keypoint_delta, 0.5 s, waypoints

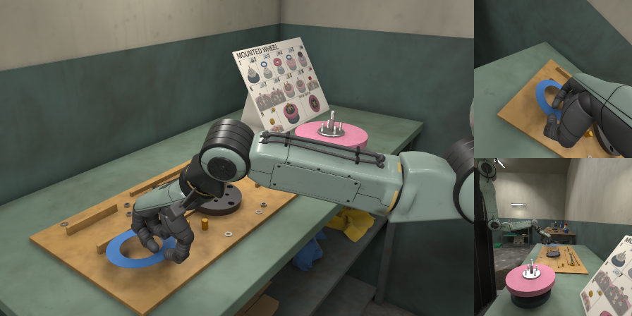R -131 452 597, -3 100 2, -81 -4 59, 6, tips 22 37 129, 24 71 131, 8 53 81, -14 49 72. Base. Camera 493, 0 41 91, 100 0 0

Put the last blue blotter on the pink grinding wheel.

R435488565493500504501500499t500503499i500497499m500500500r500500501 B500500500
